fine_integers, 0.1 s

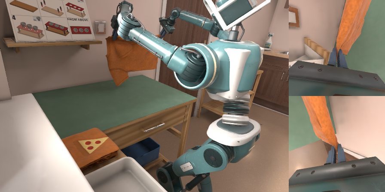R 688 -220 380, 58 1 -81, 81 1 58, 7. L 679 199 381, 59 1 -81, -81 0 -59, 6. Base. Camera -373 836 516, 69 -61 -39, -64 -77 7
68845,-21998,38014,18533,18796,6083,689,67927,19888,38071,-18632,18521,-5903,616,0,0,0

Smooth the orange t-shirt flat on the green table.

68519,-22047,36480,18519,18785,6103,501,67683,19939,36538,-18658,18471,-5890,541,17,-18,-2
